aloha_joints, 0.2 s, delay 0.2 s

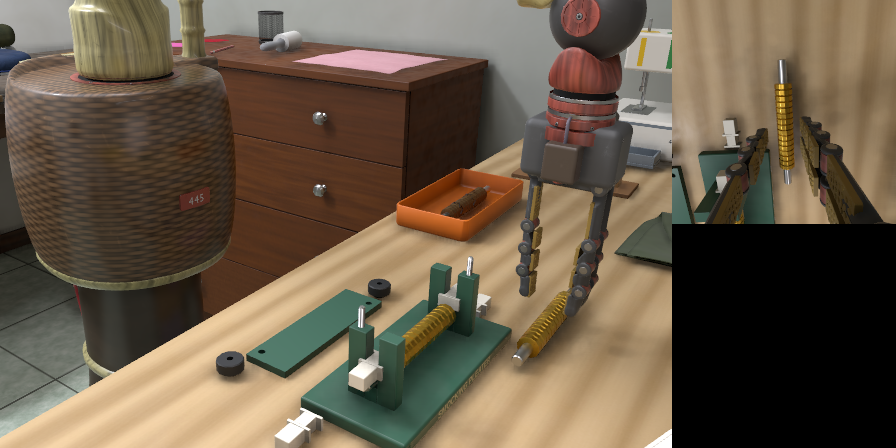R joints 0 57 15 50 0 58 85, 821 7 59, -1 0 -100, 100 9 -1, 40. Torso joints 250. Camera 1055 -620 383, -61 70 -38, 75 66 1
[-0.008, 1.003, 0.266, 0.867, 0.000, 1.008, 1.490, 0.30, 0.250]

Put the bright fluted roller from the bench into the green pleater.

[-0.007, 1.042, 0.266, 0.844, 0.001, 0.993, 1.489, 0.30, 0.250]
